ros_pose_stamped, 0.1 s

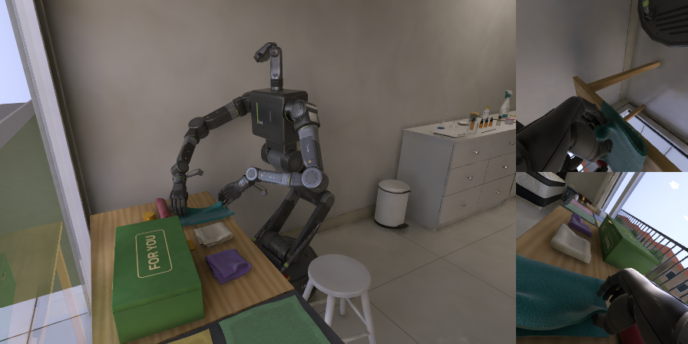R 559 9 737, 5 22 -98, 50 84 21, 28, tips 15 26 124, 21 68 126, 4 68 125, -13 69 122, -28 71 109. L 367 48 735, 81 1 -58, 21 93 31, 28, tips 15 -25 125, 21 -68 126, 4 -69 126, -13 -69 121, -28 -70 110. Base. Camera 1001 1274 1419, -53 -77 -35, -82 57 -1
right_pose: {position: {x: 0.5586, y: 0.0085, z: 0.7365}, orientation: {x: -0.262, y: -0.959, z: -0.111, w: 0.006}}
right_gripper: {position: 0.0276}
right_thumb: {thumb_x: 0.0147, thumb_y: 0.0256, thumb_z: 0.1241}
right_index: {index_x: 0.0209, index_y: 0.0680, index_z: 0.1256}
right_middle: {middle_x: 0.0042, middle_y: 0.0683, middle_z: 0.1255}
right_ring: {ring_x: -0.0126, ring_y: 0.0686, ring_z: 0.1216}
right_little: {little_x: -0.0279, little_y: 0.0706, little_z: 0.1090}
left_pose: {position: {x: 0.3668, y: 0.0479, z: 0.7354}, orientation: {x: 0.165, y: 0.874, z: 0.092, w: 0.447}}
left_gripper: {position: 0.0284}
left_thumb: {thumb_x: 0.0146, thumb_y: -0.0250, thumb_z: 0.1246}
left_index: {index_x: 0.0209, index_y: -0.0683, index_z: 0.1258}
left_middle: {middle_x: 0.0038, middle_y: -0.0686, middle_z: 0.1256}
left_ring: {ring_x: -0.0126, ring_y: -0.0691, ring_z: 0.1214}
left_little: {little_x: -0.0278, little_y: -0.0702, little_z: 0.1095}
base: {forward: 0.0000, left: 0.0000, turn_left: 0.000}

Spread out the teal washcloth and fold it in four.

right_pose: {position: {x: 0.5583, y: 0.0047, z: 0.7424}, orientation: {x: -0.262, y: -0.959, z: -0.111, w: 0.006}}
right_gripper: {position: 0.0279}
right_thumb: {thumb_x: 0.0149, thumb_y: 0.0253, thumb_z: 0.1242}
right_middle: {middle_x: 0.0042, middle_y: 0.0684, middle_z: 0.1255}
right_ring: {ring_x: -0.0126, ring_y: 0.0690, ring_z: 0.1216}
right_little: {little_x: -0.0278, little_y: 0.0708, little_z: 0.1090}
left_pose: {position: {x: 0.3600, y: 0.0464, z: 0.7384}, orientation: {x: 0.165, y: 0.874, z: 0.092, w: 0.447}}
left_gripper: {position: 0.0280}
left_thumb: {thumb_x: 0.0148, thumb_y: -0.0249, thumb_z: 0.1246}
left_index: {index_x: 0.0209, index_y: -0.0684, index_z: 0.1258}
left_ring: {ring_x: -0.0126, ring_y: -0.0692, ring_z: 0.1214}
left_little: {little_x: -0.0277, little_y: -0.0704, little_z: 0.1095}
